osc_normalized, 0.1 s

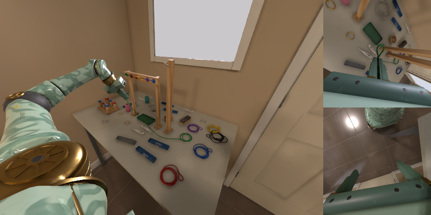R 412 -173 128, 0 0 -100, 0 100 0, 110. L 395 661 268, 49 -10 -87, 61 -67 42, 3. Base. Head 48 30. Camera 149 67 544, 58 64 -50, 74 -67 0

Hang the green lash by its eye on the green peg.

[0.000, 0.000, 0.000, 0.000, 0.000, 0.000, -1.00, -0.030, 0.124, 0.069, 0.096, -0.122, -0.079, 0.99, 0.000, 0.000, 0.000, 0.000, 0.000]
